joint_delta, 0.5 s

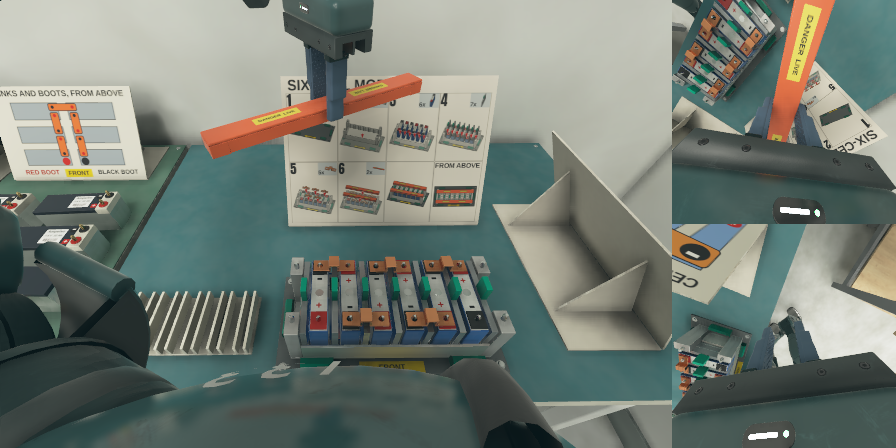R joints 122 73 -115 126 -79 89 -99, 350 -299 183, 0 0 -100, -50 -87 0, 29. L joints 127 42 -107 97 -63 96 20, 445 199 312, 1 1 -100, 54 84 1, 30. Torso joints 405. Base. Head 24 47. Camera 102 32 492, 62 28 -73, 41 -91 0

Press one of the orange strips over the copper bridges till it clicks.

R501500501500501501500500 L437432513607471398466470 T499 B500500500
